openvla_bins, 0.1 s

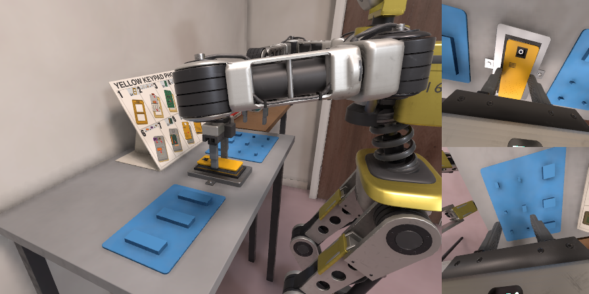R 121 -97 888, 2 92 39, -91 -15 40, 61. L -3 36 732, 2 92 39, 43 -36 83, 55. Base. Camera 362, -2 -92 -39

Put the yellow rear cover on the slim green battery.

128 128 128 128 128 128 141 128 130 129 128 128 128 105 128 128 128
